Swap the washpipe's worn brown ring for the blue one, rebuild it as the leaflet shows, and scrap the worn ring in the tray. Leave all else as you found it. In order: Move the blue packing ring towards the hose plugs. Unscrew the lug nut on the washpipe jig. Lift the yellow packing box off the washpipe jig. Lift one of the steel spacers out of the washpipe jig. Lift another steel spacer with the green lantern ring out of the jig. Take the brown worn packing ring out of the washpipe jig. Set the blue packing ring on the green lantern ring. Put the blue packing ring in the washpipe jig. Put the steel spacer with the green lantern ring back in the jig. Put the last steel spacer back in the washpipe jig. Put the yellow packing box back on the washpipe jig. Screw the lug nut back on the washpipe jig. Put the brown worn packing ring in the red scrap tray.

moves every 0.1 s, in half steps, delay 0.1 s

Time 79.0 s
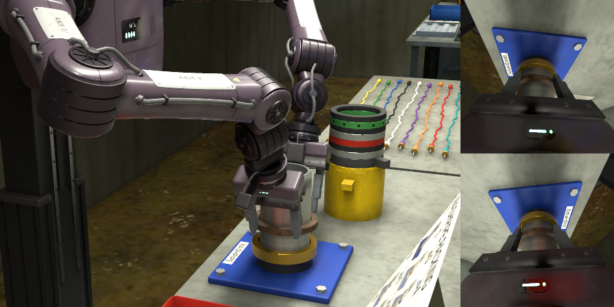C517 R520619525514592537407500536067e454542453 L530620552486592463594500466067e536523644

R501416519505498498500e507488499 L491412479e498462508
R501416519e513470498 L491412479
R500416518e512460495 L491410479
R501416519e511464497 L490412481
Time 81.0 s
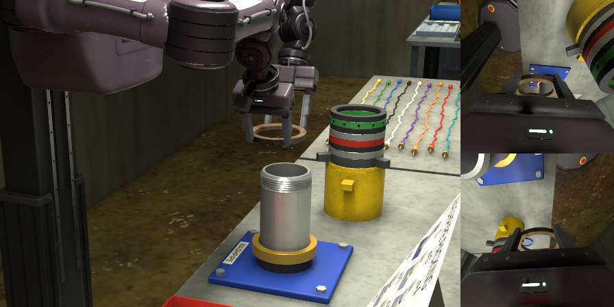C517 R521597581513592536407500536068e489528483 L530597607486591462594500466068e495519690

R510572550 L498576512
R506584535 L495588497
R502590526 L492596489
R502594522 L491600484
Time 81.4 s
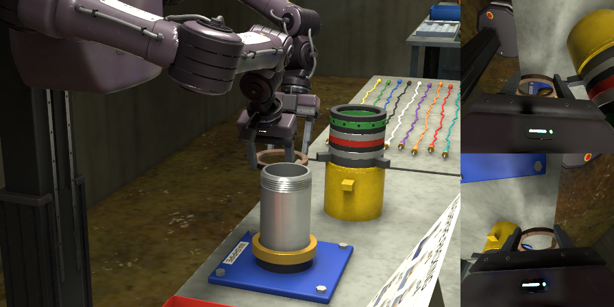C517 R523615586513592537407500536068e490538491 L532615613486592462594500466068e495520690

R500590521 L491596484
R500582521e490538519 L490586481
R500560518 L490562481
R500534518 L490538481
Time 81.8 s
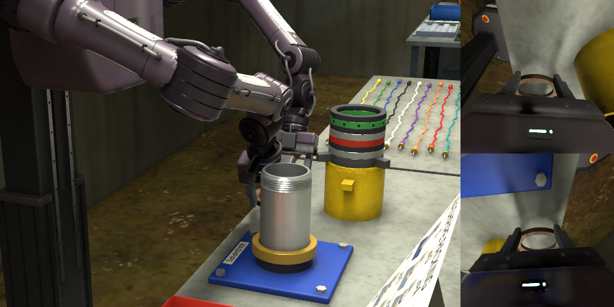C517 R523636587514592537406500535068e488548494 L532636613486592462594500466068e504522684

R500512518 L490516481
hold
R501492519
hold
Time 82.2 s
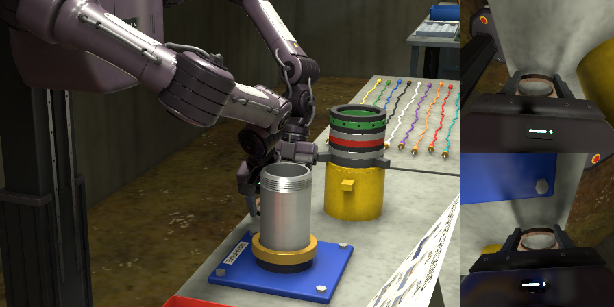C517 R523639587514592537406500535068e487550495 L532639613487592462594500466068e507524683

R501494519 L491496482
R501500519 L491504482
R500508518 L490510481
R500510518 L491512479
R501508519 L492512480
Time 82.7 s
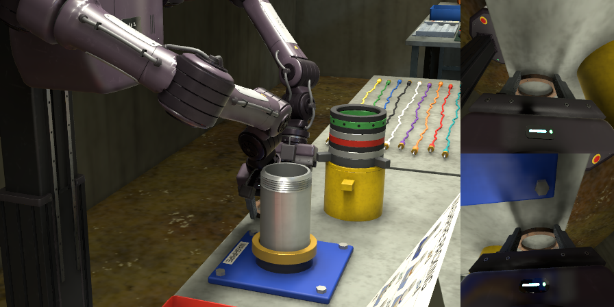C517 R523641587514592537406500535068e487551495 L532641613486592462594500466068e508524682

hold
R501494516 L491498482
R497492510 L494494490
R493494501 L496494498
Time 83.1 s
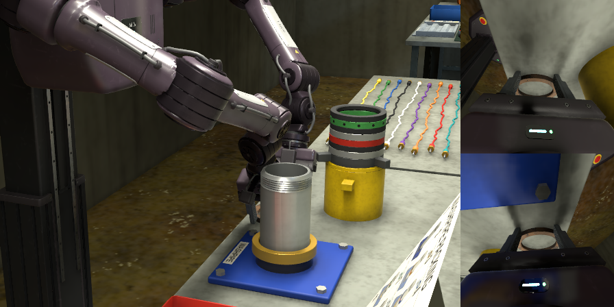C517 R523643587514592537406500535068e486552496 L532643613486592462594500466068e509525681

R493496492 L502496505
R491498486 L503498511
R492500489 L502496510
R496500495
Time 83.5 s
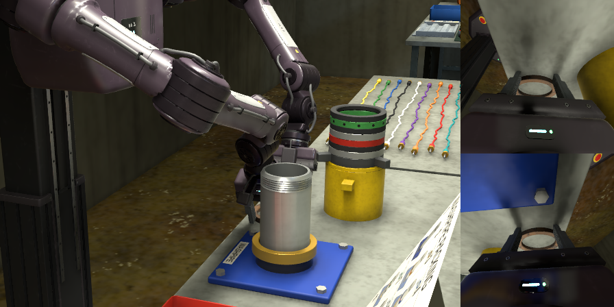C517 R522643585515591539406500535066e485552493 L533643615486591460594500465066e508525682

hold
hold
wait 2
L498500499
hold
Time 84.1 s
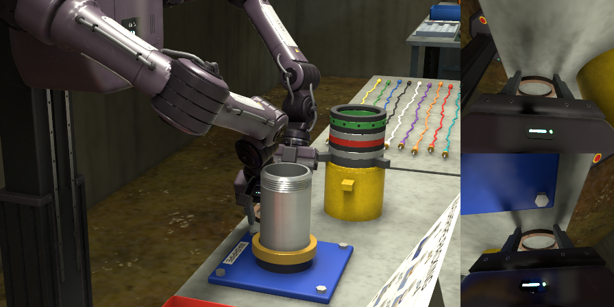C517 R521643585515591540406500535066e485552492 L533643615485591460594500465066e508525682

hold
L498498499
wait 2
R496480498 L498478499
R496456498e509478491 L497458501
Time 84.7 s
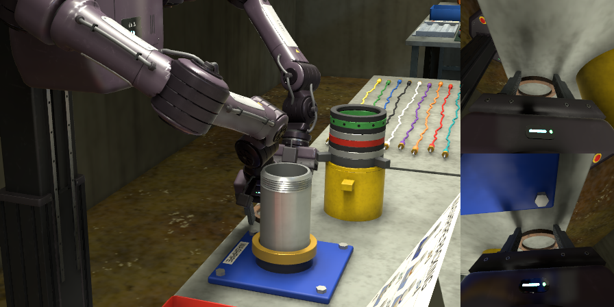C517 R521642585515591539406500535066e485552492 L533643615485591460594500465066e508525682

R498432499e513466489 L499438502
R498414499e514460487 L502428505500498500468
R498402499 L512434515503492499500
R496400498 L525448529504488500500
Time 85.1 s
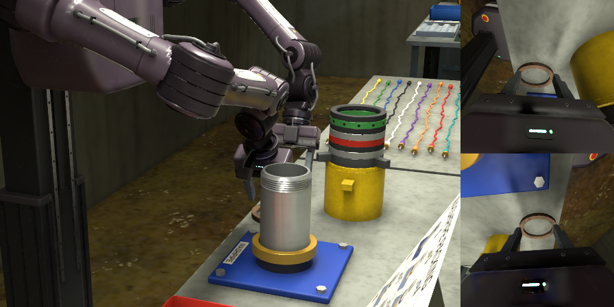C517 R521626585515591540406500535066e487546489 L534629617486591460594499467066e501522686

R498398499 L541466547506482501500
R500398500 L553478562509476500500
R498398499e514446499 L560484570510472498500
R496400498e513442500 L565486575510470498500
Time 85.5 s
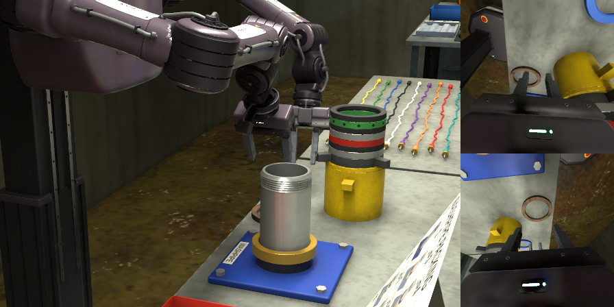C517 R521604585515591540406500535066e489537487 L544622628492593464598501482034e496520689

R498404499 L566488576512470499500
R504412497500500500519 L563488574512470499500
R514430494503500499500 L556494566510472498500
R528448490505500498500 L546504554508478497500
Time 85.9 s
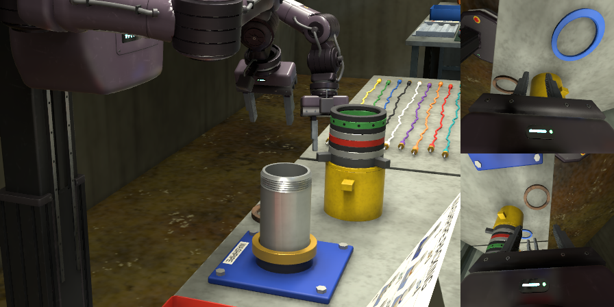C517 R522584585515590540406500535066e491525486 L559620645501595470600501505034e495520690

R547468484509500496500 L534520538507484499500
R565482480512500495500 L522532527504488500500
R581494475514500494500 L511534513503494499500
R589500472516500495500 L503528504
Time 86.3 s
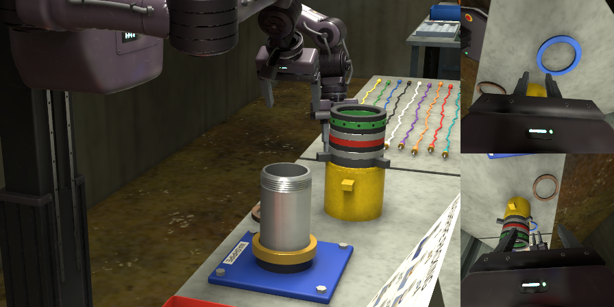C517 R535578581518587546406500535085e490523483 L566626653504596474599500516034e500521688

R586500473516500495500 L497516501
R579498474515500492500e500506500
R559498482513500493500e503502504
R536498487
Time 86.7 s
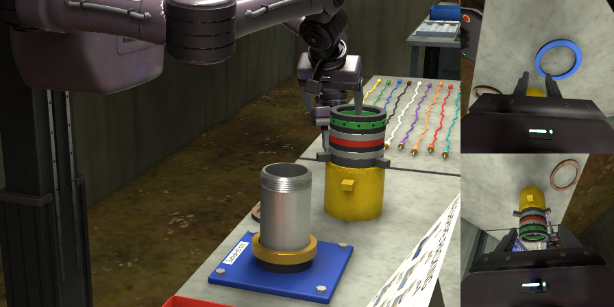C517 R554578575521580556406500535085e489526481 L567629653504597474599500516034e501521687

R514498494
R501498498501502498500
hold
R496498498
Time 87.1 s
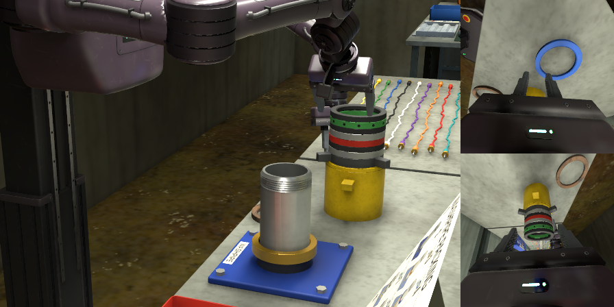C517 R557578575522579557406500535085e489526482 L566629653504597474599500516034e501521687

hold
hold
L498498499
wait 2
L496512498
L496528500
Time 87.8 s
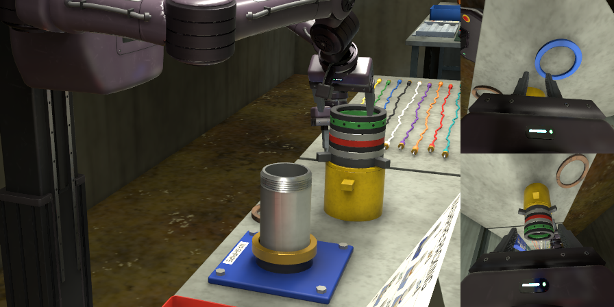C517 R557578575522579557407500536085e489526482 L567629653504597474599500516034e501521687

L497536501
L497536501
L496534500
L496530498
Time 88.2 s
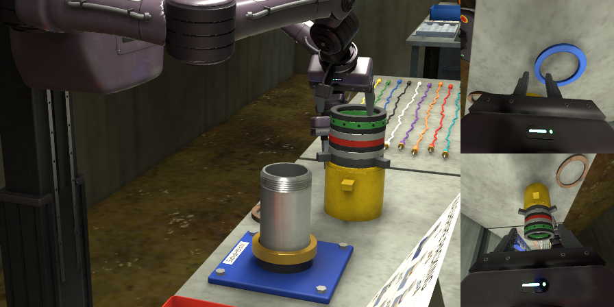C517 R557578575522579557407500536085e489526482 L567636653504597474599500516034e504523685

L498526499
L498522499
hold
L496500498
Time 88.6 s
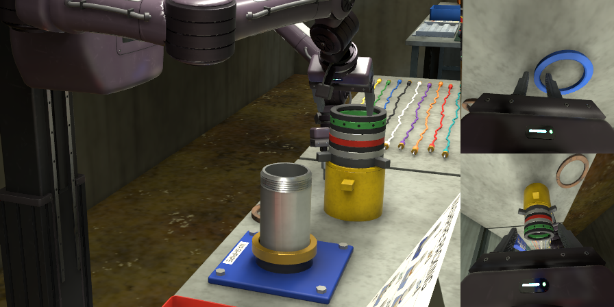C517 R557578575522579557407500536085e489526482 L567643654504597474599500516034e507525682

hold
hold
L498498499500500500466
hold
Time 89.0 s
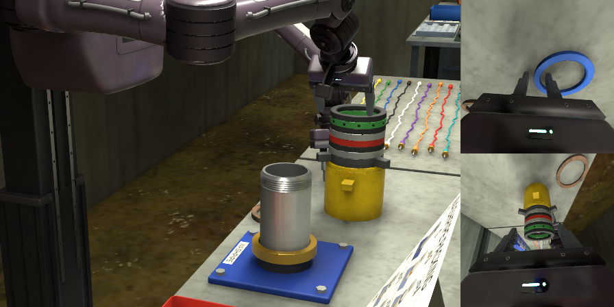C517 R557578575522579557407500536085e489526482 L566643654504597474599500516034e507525682

hold
hold
hold
hold
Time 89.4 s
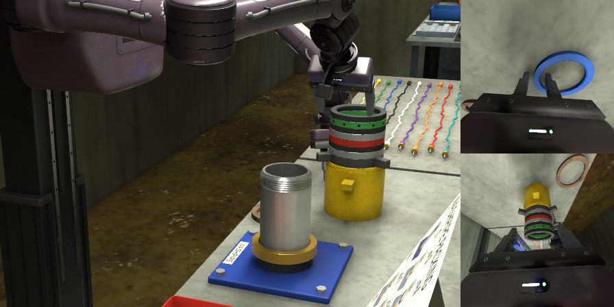C517 R557578575522579557407500536085e489526482 L567643653504597474599500516026e507525682

hold
hold
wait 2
L496478498
L496456498
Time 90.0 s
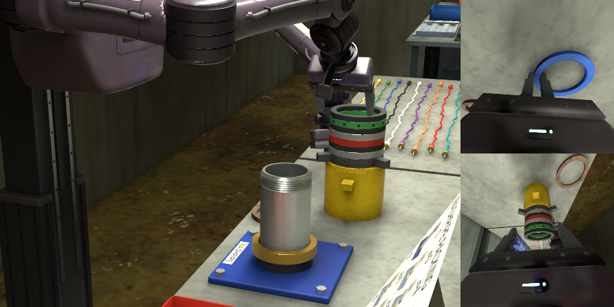C517 R557578575522579557407500536085e489526482 L567643654504597474599500516013e507525682

L496432498
L496412500
L498400499
L498398499
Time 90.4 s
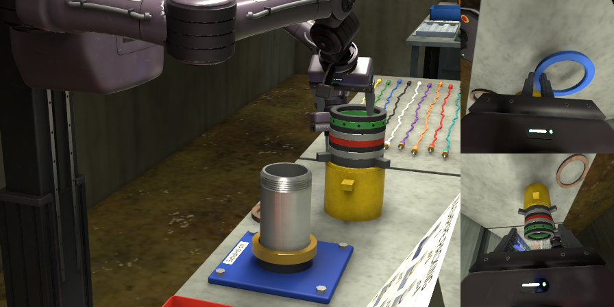C517 R557578575522579557407500536085e489526482 L566630654504597474599500516013e501521687

L496400498500500500500
L496398498
L496398498
L496404498
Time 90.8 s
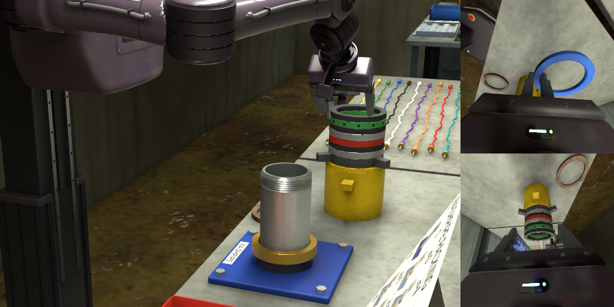C517 R557578575522579557407500536085e489526482 L566608654505597475599499516013e494519690

L496436498
L497468496
L498484495
L499488497
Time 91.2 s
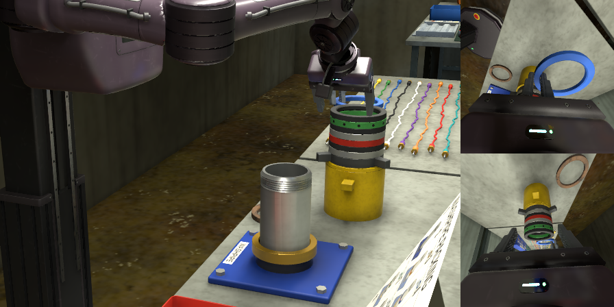C517 R557578575522579557407500536085e489526482 L566594654505597475599500516013e492518691

L497486496
R496498498 L496486495
L495486497
L496486498
